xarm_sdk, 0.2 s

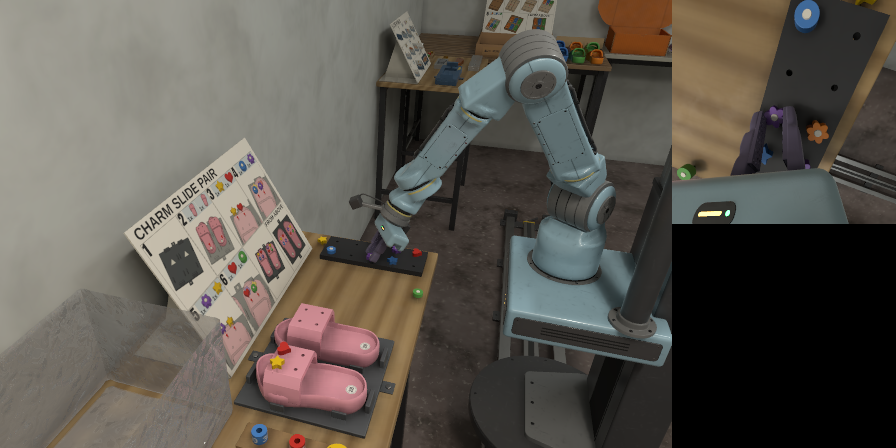R 492 180 27, 43 25 -87, 49 -87 -1, 20. Base. Camera 272 1150 673, 26 -82 -50, -95 -30 0
arm.set_servo_cartesian([491.7, 180.0, 27.2, -179.5, -30.0, 29.1])
arm.set_gripper_position(235)
base.move(0.0, 0.0, 0.0)

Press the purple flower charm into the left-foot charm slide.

arm.set_servo_cartesian([491.7, 179.9, 33.2, -179.5, -30.0, 29.1])
arm.set_gripper_position(0)
base.move(0.0, -0.1, 0.0)
